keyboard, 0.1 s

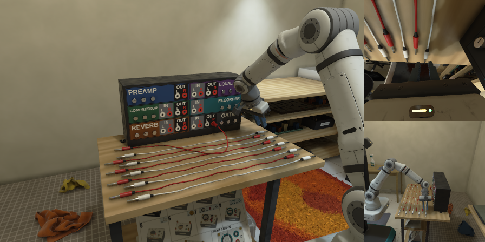R 343 368 947, 45 85 26, -53 3 85, 21. Base. Camera 422, 0 35 94, 100 1 0

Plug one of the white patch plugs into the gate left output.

> f2 w2 e2
